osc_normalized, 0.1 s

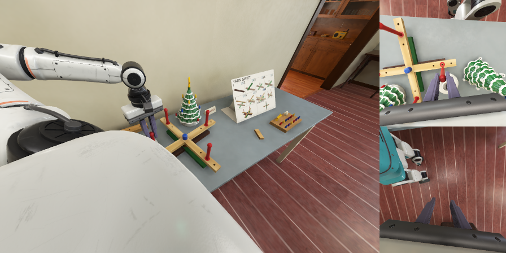R 300 -300 364, 0 0 -100, 92 -40 0, 47. L 223 453 206, 0 0 -100, -100 -4 0, 20. Base. Head 52 43. Camera 122 65 605, 45 57 -68, 78 -62 0

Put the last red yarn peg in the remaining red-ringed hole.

[0.000, 0.000, 0.000, 0.000, 0.000, 0.000, 0.27, -0.001, -0.007, -0.016, 0.000, 0.000, 0.000, 1.00, 0.000, 0.000, 0.000, 0.000, 0.000]
